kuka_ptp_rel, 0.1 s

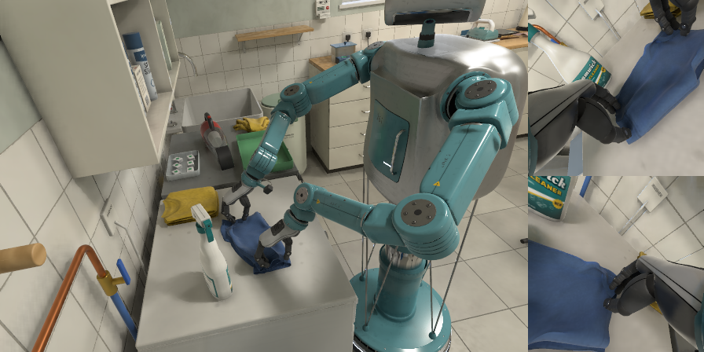R joints 76 8 -100 63 40 -58 79, 599 -37 882, 0 0 -100, 100 -5 0, 20, tips 15 29 124, 21 64 125, 4 64 125. L joints 64 39 -88 101 27 -66 78, 512 169 882, -1 0 -100, -100 -5 1, 42, tips 15 -19 125, 21 -75 126, 4 -76 125. Torso joints 374. Base. Camera 578 795 1555, -8 -84 -53, -98 16 -10

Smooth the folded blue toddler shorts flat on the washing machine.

R: PTP_REL {A1 -0.07, A2 -0.03, A3 -0.01, A4 -0.10, A5 -0.04, A6 0.08, A7 0.00}
R: GRIP(19.7)
L: PTP_REL {A1 -0.07, A2 -0.02, A3 -0.01, A4 -0.09, A5 -0.07, A6 0.08, A7 0.01}
L: GRIP(42.0)
